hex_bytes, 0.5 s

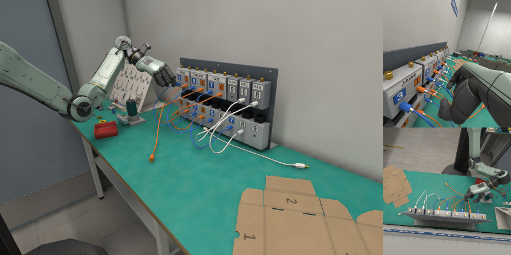R -109 242 1000, 44 88 15, 62 -18 -76, 17, tips 23 32 134, 22 83 139, 8 53 89, -14 49 80. Base. Camera 1194, -2 41 91, 100 5 0

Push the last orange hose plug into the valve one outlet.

8008008008008008004DF7DB65E8397F8964815800800800800800800800800800
